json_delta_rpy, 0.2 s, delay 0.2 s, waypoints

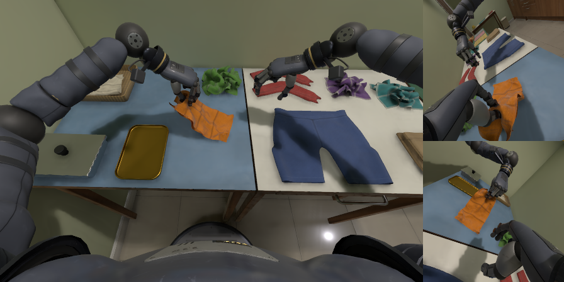R 559 -191 123, 4 13 -99, 26 96 14, 60, tips 15 9 124, 24 84 125, 7 84 126, -10 40 66, -21 39 59. L 533 73 110, 0 -5 -100, -6 100 -5, 0, tips 13 -35 125, 21 -48 125, 8 -50 126, -10 -43 56, -22 -42 51. Base. Head 0 57. Camera 120 0 515, 54 0 -84, 0 -100 0

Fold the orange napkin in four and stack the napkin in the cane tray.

{"right": {"position": {"x": 0.3, "y": 0.6, "z": -0.4}, "rotation": {"roll": -0.5, "pitch": 0.1, "yaw": 0.5}, "thumb": {"thumb_x": -0.1, "thumb_y": 0.2, "thumb_z": 0.0}, "middle": {"middle_x": 0.0, "middle_y": 0.1, "middle_z": 0.0}, "ring": {"ring_x": 0.0, "ring_y": 0.1, "ring_z": -0.3}, "little": {"little_x": 0.7, "little_y": 0.4, "little_z": -0.7}}, "left": {"position": {"x": 0.6, "y": 0.6, "z": 12.9}, "rotation": {"roll": -0.5, "pitch": 0.0, "yaw": 1.5}, "thumb": {"thumb_x": 3.9, "thumb_y": -27.9, "thumb_z": -10.6}, "index": {"index_x": -1.2, "index_y": 12.6, "index_z": -5.1}, "middle": {"middle_x": -3.7, "middle_y": 12.4, "middle_z": -6.6}, "ring": {"ring_x": -0.1, "ring_y": -0.3, "ring_z": -0.1}, "little": {"little_x": 0.4, "little_y": 0.0, "little_z": -0.1}}, "base": {"forward": -0.2, "left": 0.0, "turn_left": 0.0}, "head": {"pan": 0.0, "tilt": -0.4}}
